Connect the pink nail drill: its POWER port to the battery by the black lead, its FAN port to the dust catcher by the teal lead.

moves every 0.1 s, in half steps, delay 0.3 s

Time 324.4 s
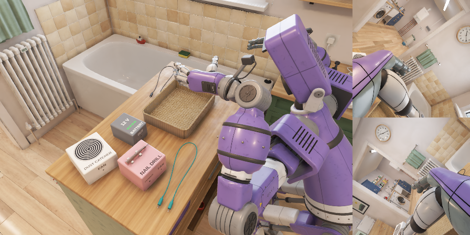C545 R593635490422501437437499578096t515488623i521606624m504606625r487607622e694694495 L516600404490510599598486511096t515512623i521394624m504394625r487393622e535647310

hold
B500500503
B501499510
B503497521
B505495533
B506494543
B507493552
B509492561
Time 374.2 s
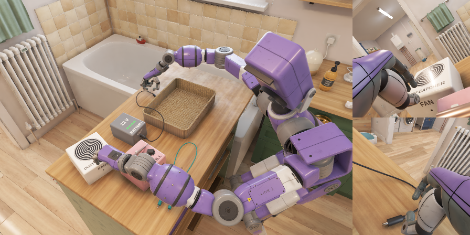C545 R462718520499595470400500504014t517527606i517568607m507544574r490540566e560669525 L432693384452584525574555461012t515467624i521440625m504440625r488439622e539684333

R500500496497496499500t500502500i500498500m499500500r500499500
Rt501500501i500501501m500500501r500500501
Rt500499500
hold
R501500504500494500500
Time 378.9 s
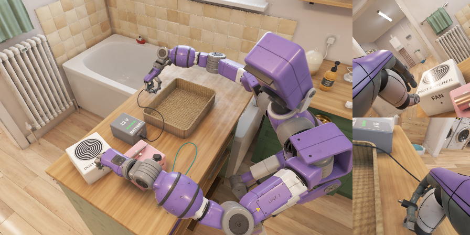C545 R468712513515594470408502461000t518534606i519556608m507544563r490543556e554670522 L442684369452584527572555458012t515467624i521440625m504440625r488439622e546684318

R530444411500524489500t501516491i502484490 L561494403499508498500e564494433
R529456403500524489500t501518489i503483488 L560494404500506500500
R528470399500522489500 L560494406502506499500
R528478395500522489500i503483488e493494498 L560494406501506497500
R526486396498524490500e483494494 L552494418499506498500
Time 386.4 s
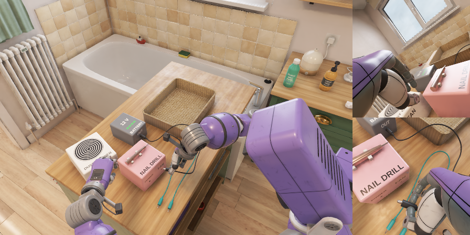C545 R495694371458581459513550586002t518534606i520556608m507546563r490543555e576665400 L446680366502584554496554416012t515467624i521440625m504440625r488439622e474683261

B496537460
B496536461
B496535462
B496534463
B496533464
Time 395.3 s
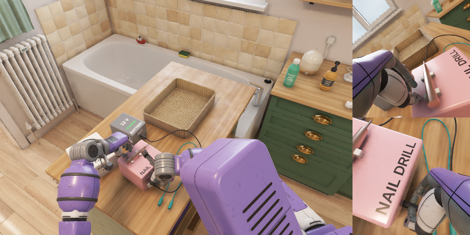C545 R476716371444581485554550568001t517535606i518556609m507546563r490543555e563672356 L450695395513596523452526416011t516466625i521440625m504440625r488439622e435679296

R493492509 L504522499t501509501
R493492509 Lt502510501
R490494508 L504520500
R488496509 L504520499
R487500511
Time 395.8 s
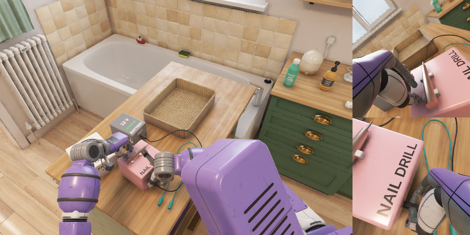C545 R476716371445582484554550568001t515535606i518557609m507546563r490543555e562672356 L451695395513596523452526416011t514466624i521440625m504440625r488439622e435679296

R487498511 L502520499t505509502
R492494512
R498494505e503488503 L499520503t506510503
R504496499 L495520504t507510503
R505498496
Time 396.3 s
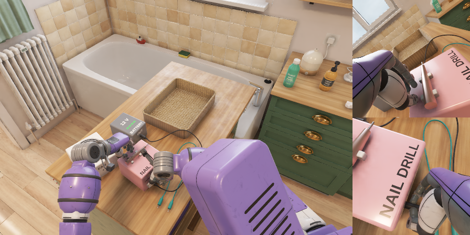C545 R475716372444582484554550567001t513536606i518557609m507546563r490543555e562672356 L451695394513596523452526416011t512466624i521440625m504440625r488439622e435679296

L501520502
L503520501t503511502
R502498499
Lt502511502
R499498503
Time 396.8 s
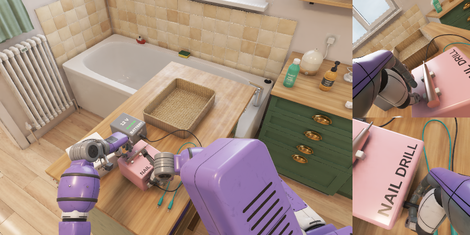C545 R475716371444581485554550568001t516535606i518556609m507546563r490543555e563671357 L450695395513596523452526416011t517466624i521440625m504440625r488439622e435679296

R494498507
R495496508 Lt501511502
Rt503515491i504483488
R498498505t502507496i502492495
R501498502t501500500i500499500
R500498500t501499500i500501500 L500502500
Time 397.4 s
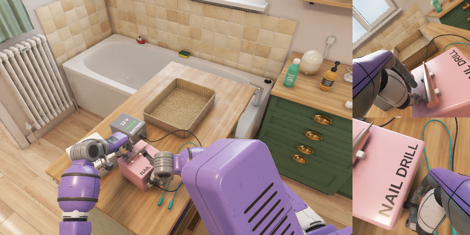C545 R475716371444582484554550568001t515535606i518557609m507546563r490543555e562671356 L451695395513596523452526416012t516467624i521440625m504440625r488439622e435679296

R500500500t500498500i499502500 L498476501t501510502
Rt500497500i500502499 L498468501
Rt500495500i500504499 L500476500t499498500
Rt501492502i499509499m500499505r500498504 L500494500t498492499
Rt501495500i499507499m500498507r500497506 Lt498492498
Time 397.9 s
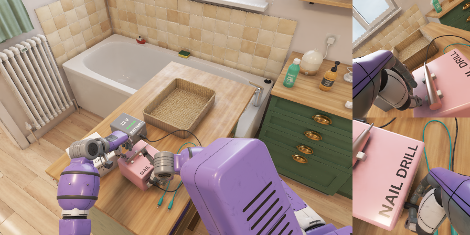C545 R475715371444581485554550568004t515533606i518559609m507546563r490543555e563671357 L450691395513597522452526416021t517476626i521440625m504440625r488439622e435677297

Rt502498500m500498507r500498508 Lt499494499
R502500499m499500506 Lt500497499
R511488500m499500505r500500504
R524472501m500500503
R529466497502490499500r500500502
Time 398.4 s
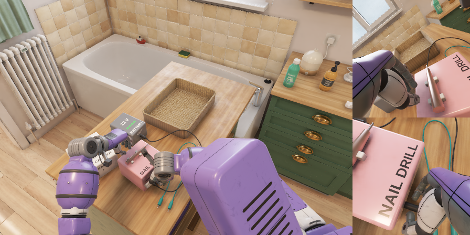C545 R475715371444581485554550568013t517527606i517567608m506543571r490541563e563671357 L450690395513597522452526416012t515467625i521440625m504440625r488439622e435677297

R524476491505478496500
R517486489507470495500
R513492491509466495500
R512496491509462496500
R511496489509462496500e522490507
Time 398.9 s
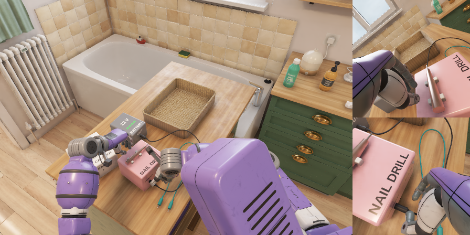C545 R481709370448583481546547576013t517527606i517567608m506543574r490541566e569668359 L450690395513597522452526416011t515466624i521440625m504440625r488439622e435677297

R508498488509464496500e524490506
R508498488510464498500e519490505
R508500488510462498500e521498505
R509498490508464499500e523500504
R508500488509464501500e523500504
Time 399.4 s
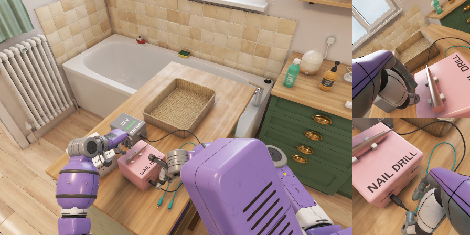C545 R484709367458587472519538590013t517527606i517567608m506543574r490541566e575666361 L450690395513597522452526416011t515466624i521440625m504440625r488439622e435677297

R508500488509462501500
R508502488511464500500
R508500488509464501500
R508502486510462503500
R508502488508464503500
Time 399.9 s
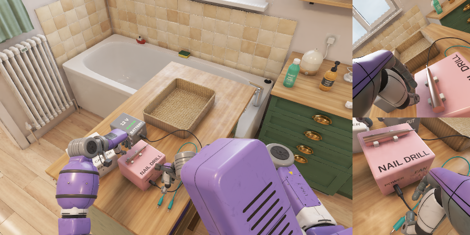C545 R487709364468589468488530595013t517527606i517567608m506543574r490541566e581666362 L450690395513597522452526416011t515466624i521440625m504440625r488439622e435677297

R508502486508464505500
R508502486508464505500
R508502486508464505500e526502501
R506504489508464505500e526498501
R506504489508464505500e523504500
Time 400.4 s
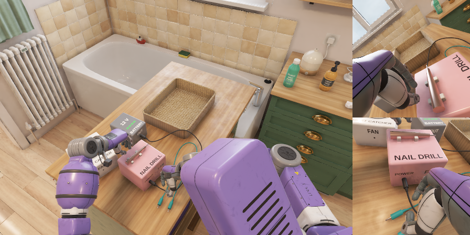C545 R489709360476591467457521588013t517527606i517567608m506543574r490541566e587668362 L450690395513597522452526416011t515466624i521440625m504440625r488439622e435677297

R508504488507464506500e521510498
R508504488507462508500e523512498
R506506489505462509500e523512498
R505508490505464509500
R505510490505464509500
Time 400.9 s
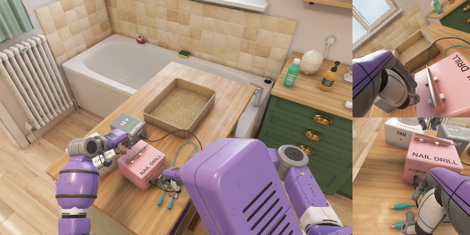C545 R492710357482593467430512570013t517527606i517567608m506543574r490541566e593669362 L450690395513597522452526416011t515466624i521440625m504440625r488439622e435677297

R505512490504464509500
R505512492504464509500
R504522494503470507500
R504530494502478506500
R502528495
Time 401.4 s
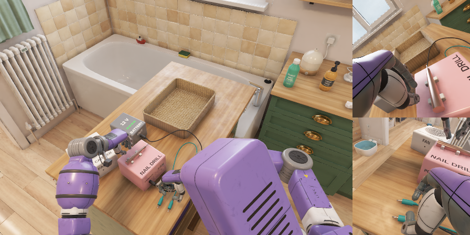C545 R493713355486593465410503544013t517527606i517567608m506543574r490541566e597673361 L450690395513597522452526416011t515466624i521440625m504440625r488439622e435677297

hold
R500504500
hold
hold
R500516500500498500500
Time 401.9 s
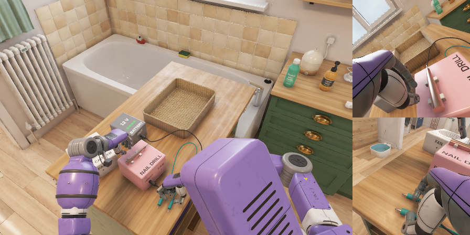C545 R494718354487593465406500535013t517527606i517567608m506543574r490541566e598677361 L450690395513597522452526416011t515466624i521440625m504440625r488439622e435677297

R499538498e503514497
R501544497500500500500
R500536500
R503522501
R503522501t500504500i500497501
Rt500505500
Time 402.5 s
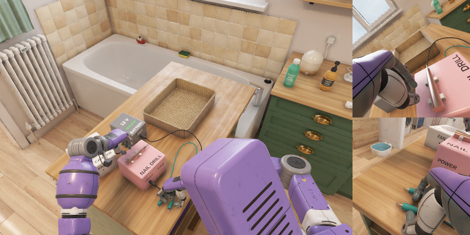C545 R493723354486593465406499535013t517527606i518566607m506543574r490541566e598680360 L450690395513597522452526416011t515466624i521440625m504440625r488439622e435677297

R502520499i500497501
Ri500497502
Rt501502500i500498502
Ri500495500
Rt500503500i500495500
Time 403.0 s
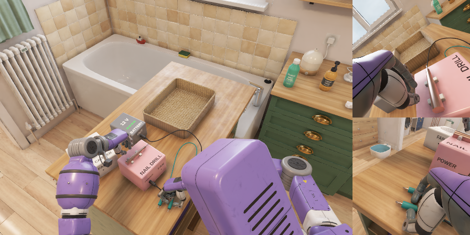C545 R494725354486593466406499535005t517532606i518561608m506543574r490541566e598681360 L450690395513597522452526416011t515466624i521440625m504440625r488439622e435677297

Rt500501500i500499500
Rt500509496i501492496m500500499r500500498
Rt501516492i503486491m500500497r500500497
Rt502519490i504483489
Rm500500497r500500497
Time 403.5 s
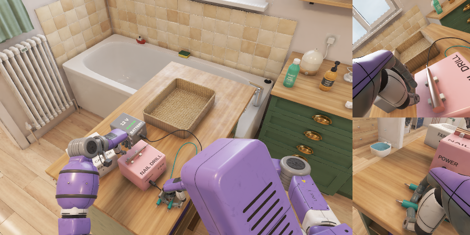C545 R493725354487593465406500535002t518534606i518557607m507543573r490541566e598680360 L450690395513597522452526416011t515466624i521440625m504440625r488439622e435677297

Rt502518490m500500497r500500497
Ri504483490m500500497
Rm500500497r500500497
hold
Ri504483489m500500497r500501497
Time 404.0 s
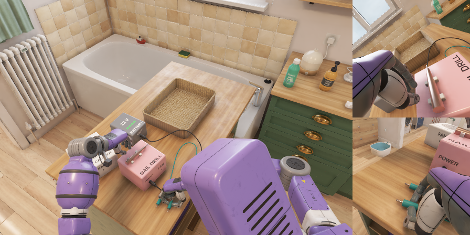C545 R493725354487593465406500535000t518535605i519557607m507544569r490541562e598680360 L450690395513597522452526416011t515466624i521440625m504440625r488439622e435677297

hold
Rm500500497r500501497
R502500499 L500502500
R502488499 L502506499
R503474501499504498500i504482489m500501499r500501499 L504510499
R501464504499516496500t502516491i503484490r500501499
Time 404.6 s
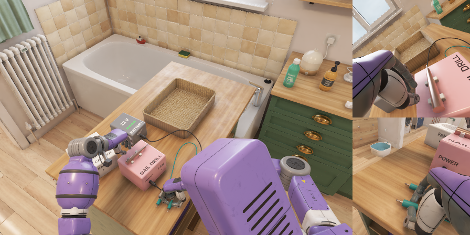C545 R493725354487593465406500535000t518535605i519556607m507544564r490542558e598680360 L450690395513597522452526416011t515466624i521440625m504440625r488439622e435677297

R501464508498528494500t501512494i502488493m500501499r500501499
R501470508495534493500t501510495i502490494m500501499
R502472510495538491500t501512494i500488493
R504476509494538490500t502511494i498490494e491474505
R504474509493538492500t503512493i500488493e491474505
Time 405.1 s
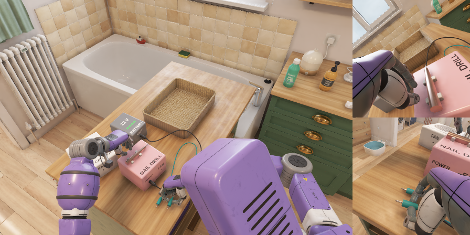C545 R494719355485593466412503547000t517535606i522556608m507545562r490544556e598676361 L451692395513597522452526416011t515466624i521440625m504440625r488439622e435677297

R504476509493538492500t503514492i500486492m500500501e489478504 L500502500
R504476509493538492500t503516491i503484491e486484503
R502478512491538493500t502514493i503487492e486482503
R504478516492538495500t501512494i502489493 L500500500
R505480518492538495500t501509496i502491495m500500499
